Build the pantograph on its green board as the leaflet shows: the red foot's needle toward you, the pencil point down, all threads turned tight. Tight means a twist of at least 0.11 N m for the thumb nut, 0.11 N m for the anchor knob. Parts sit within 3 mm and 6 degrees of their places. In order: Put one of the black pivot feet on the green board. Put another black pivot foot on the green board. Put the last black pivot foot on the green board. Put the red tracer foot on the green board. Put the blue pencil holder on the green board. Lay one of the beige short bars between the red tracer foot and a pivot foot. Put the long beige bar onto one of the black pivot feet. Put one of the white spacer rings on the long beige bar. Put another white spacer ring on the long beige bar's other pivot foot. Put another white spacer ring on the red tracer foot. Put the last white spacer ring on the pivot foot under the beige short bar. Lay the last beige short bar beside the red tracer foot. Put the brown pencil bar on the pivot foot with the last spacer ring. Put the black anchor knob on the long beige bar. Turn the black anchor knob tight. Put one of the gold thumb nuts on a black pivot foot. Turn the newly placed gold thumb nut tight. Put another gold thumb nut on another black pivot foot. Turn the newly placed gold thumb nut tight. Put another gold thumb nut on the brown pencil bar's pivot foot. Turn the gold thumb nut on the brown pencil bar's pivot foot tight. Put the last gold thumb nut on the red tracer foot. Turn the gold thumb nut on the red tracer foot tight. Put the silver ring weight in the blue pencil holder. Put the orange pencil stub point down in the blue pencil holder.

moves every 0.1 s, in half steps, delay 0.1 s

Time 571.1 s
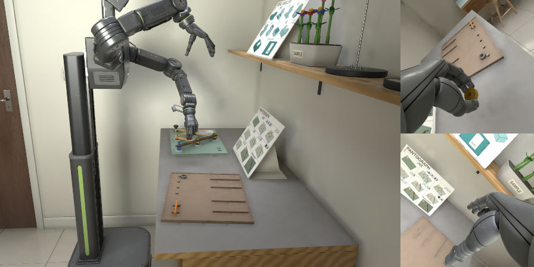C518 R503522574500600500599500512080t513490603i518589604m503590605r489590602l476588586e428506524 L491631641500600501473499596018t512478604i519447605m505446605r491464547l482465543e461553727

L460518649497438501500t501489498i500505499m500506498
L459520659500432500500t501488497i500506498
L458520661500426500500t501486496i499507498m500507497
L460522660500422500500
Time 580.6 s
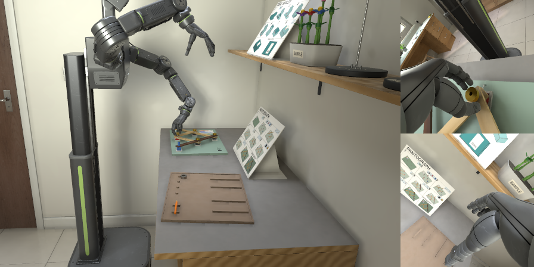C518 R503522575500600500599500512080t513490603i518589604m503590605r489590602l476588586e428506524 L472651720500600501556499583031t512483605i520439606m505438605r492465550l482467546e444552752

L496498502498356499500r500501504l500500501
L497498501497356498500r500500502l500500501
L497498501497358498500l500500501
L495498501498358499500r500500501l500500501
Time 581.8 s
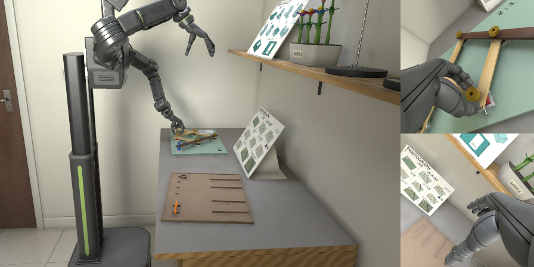C518 R503522575500600500599500512080t513490603i518589604m503590605r489590602l476588586e428506524 L472651720500600499407500463032t512483605i520439606m505438605r492466556l482467550e423557764

hold
hold
hold
Lt500496500i500504500m500503500
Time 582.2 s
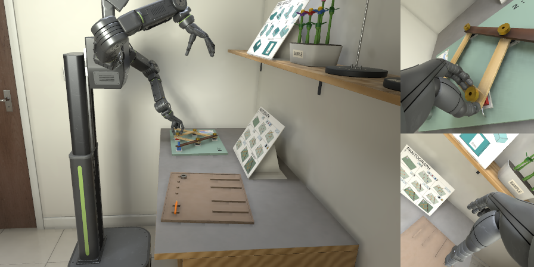C518 R503522575500600500599500512080t513490603i518589604m503590605r489590602l476588586e428506524 L472651720501600500411500454032t512483605i520439606m505438605r492466556l482467550e424559762

L499500502t500494500i500506500m500505500
Li500506500m500505500
Lt500495500i500506500m500506500
L497498501500502500500t500495500i500506500m500506500
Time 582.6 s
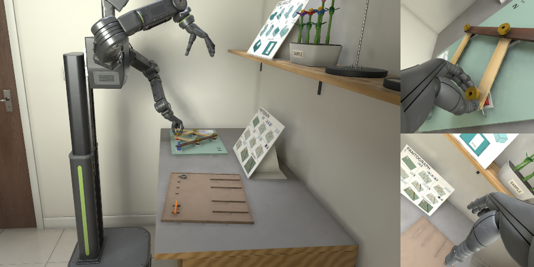C518 R503522575500600500599500512080t513490603i518589604m503590605r489590602l476588586e428506524 L472651720500600500411500454022t512478605i520444606m505443605r492466556l482467550e424559762

Lt500500499i500501500m500506500
Lt500496499i499504499m500502499
L498500499500506500500t501489497i499506498m500503498r500500498l500500499
L497502501500530500500t501486497i499507498m500503498l501500498
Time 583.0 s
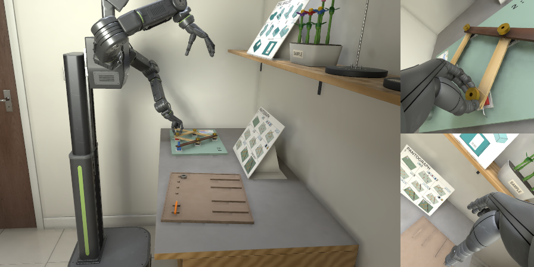C518 R503522575500600500599500512080t513490603i518589604m503590605r489590602l476588586e428506524 L472651720500600500410500456019t512478605i520446606m505446605r492466555l482467549e424559762

L497502501501560498500i499506498m500504498r500500497e490474517
L497500501501588498500i499507498m500505498l501500498
L496500502500604500500t501487496i499508498m500506498r500500498l500500498
L496500502501614503500t501485496r500500498l500500498
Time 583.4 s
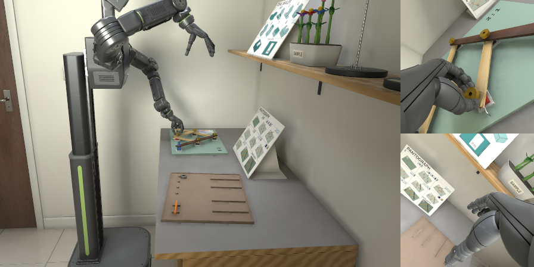C518 R503522575500600500599500512080t513490603i518589604m503590605r489590602l476588586e428506524 L472651720501600500400501492017t513476605i521446606m506446605r492466553l483467547e422556765

L496500502499618502500t501484495i498509497m499507497r500500498l500500498e508460510
L496500502500618500500r500500498
L498500503500618500500r500500498l500499498
L498500503501618503500r500500498
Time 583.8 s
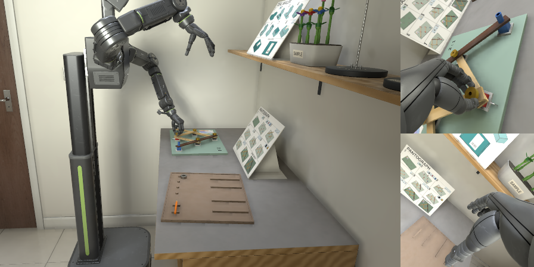C518 R503522575500600500599500512080t513490603i518589604m503590605r489590602l476588586e428506524 L471651720500600500420500560016t513476604i520446606m505446605r492467550l482467545e422549767

L499500502501618503500
L499500502501618503500
L499500502500618500500i498510497r500499499l500499499e552516463
L499500502500618500500
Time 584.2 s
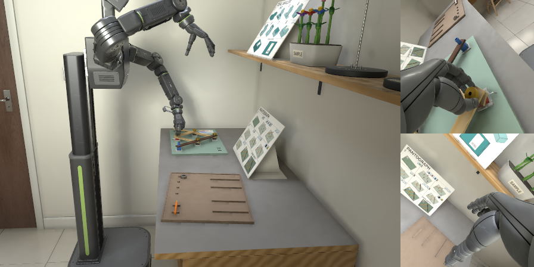C518 R503522575500600500599500512080t513490603i518589604m503590605r489590602l476588586e428506524 L472651720500600500480500598016t513476604i520446606m504446605r492467549l482466544e430547764

L499500502502618501500
L500500500501618503500
L502500501502618501500r499499499e560522438
L501500498502618501500
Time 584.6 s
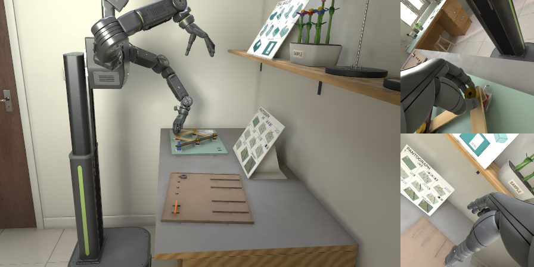C518 R503522575500600500599500512080t513490603i518589604m503590605r489590602l476588586e428506524 L472651721500600500558500581016t513476604i520446606m504447605r492465548l482465543e443551753

L500500500502618501500
L500500500502618501500
L500500500502616501500
L499500497500610500500
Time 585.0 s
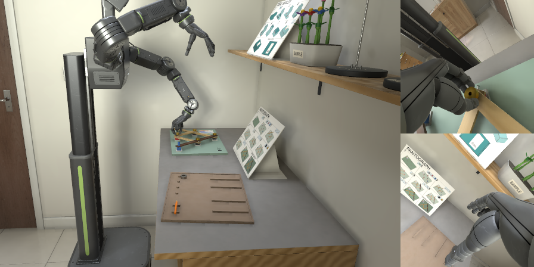C518 R503522575500600500599500512080t513490603i518589604m503590605r489590602l476588586e428506524 L472651721500600501598500522016t513476604i520446606m504447605r491465547l482465543e452552743

L499500497500596500500
L498500499500564500500t500485495m501506498r500499500
hold
hold
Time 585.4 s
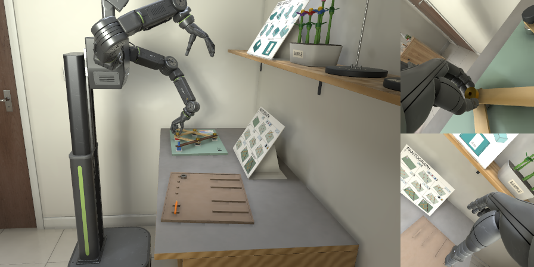C518 R503522575500600500599500512080t513490603i518589604m503590605r489590602l476588586e428506524 L472651720500600500597500477017t513476604i520446606m505446605r491464547l482465543e456551738

hold
L499500502501500498500
hold
Lt500492498i499505499m500503499
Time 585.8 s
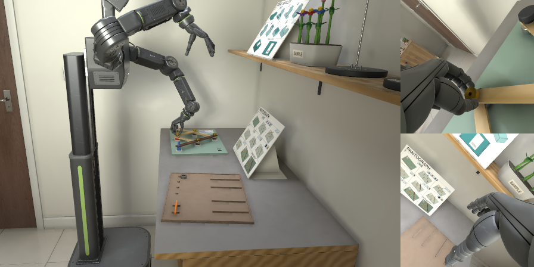C518 R503522575500600500599500512080t513490603i518589604m503590605r489590602l476588586e428506524 L472651720500600501597500477017t512476604i520446606m505446605r491464547l482465543e456551738

Lt501500500i500501500m500501500
L497500501500482500500t500501500i500499500m500499500
L497498501500450500500t500502500i500499500m500498500
L497498501498416499500t500502500i500498500m500498500
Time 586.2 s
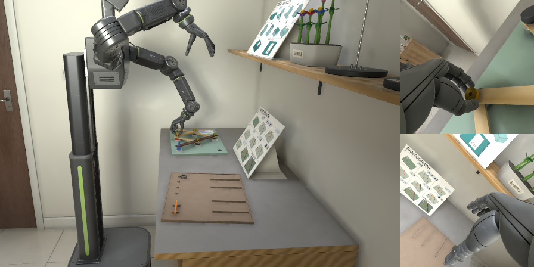C518 R503522575500600500599500512080t513490603i518589604m503590605r489590602l476588586e428506524 L472651720500600501599500488021t512478605i520445606m505445605r491464547l482465543e455551739

L499498502498390499500t500502500i500497500m500497500
L498498503498376499500t500505500i500494500m500495500r500500501l500501502
L496498502498368499500t500504500i500495499r500502505l501502503
L496498502498366499500r500501504l500502504
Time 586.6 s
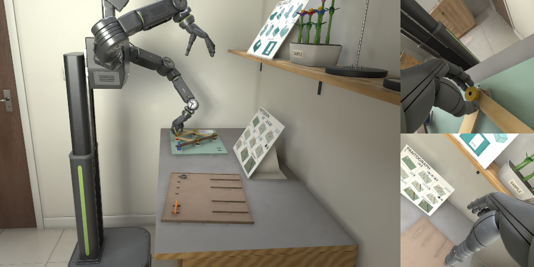C518 R503522575500600500599500512080t513490603i518589604m503590605r489590602l476588586e428506524 L472651720500600501583499556030t512482604i520440606m505440605r491465549l482466544e447553748

L497498501498366499500l500501502
L497498501498366499500r500500502l500500501e426488565
L497498501498366499500t501500500l501500501
L496498502498366499500r500500502
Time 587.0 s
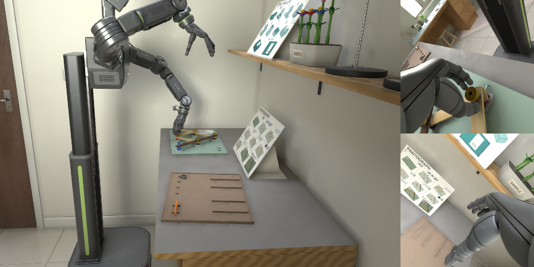C518 R503522575500600500599500512080t513490603i518589604m503590605r489590602l476588586e428506524 L472651720500600501525499597032t512483604i520438605m505439605r491466552l482467547e437552757

L496498502499366497500r500500502l500500501
L495498501499366497500l500500501
L496498500498366496500r500500502l500500501
L497496498498366496500l500500501e488492509
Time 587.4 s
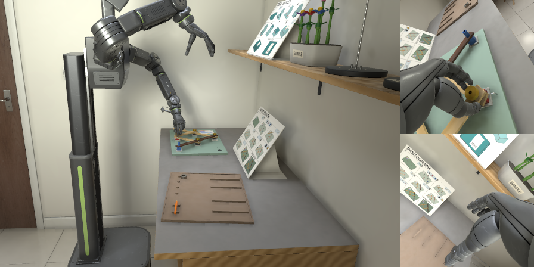C518 R503522575500600500599500512080t513490603i518589604m503590605r489590602l476588586e428506524 L472651721499600501446499584032t513483604i520438605m505439605r492466554l482467548e426548765

L497498498499366497500l500500501e475520506
L493500500502366501500l500500501
L492500502502366501500r500501500l501500501
L493500500500372500500
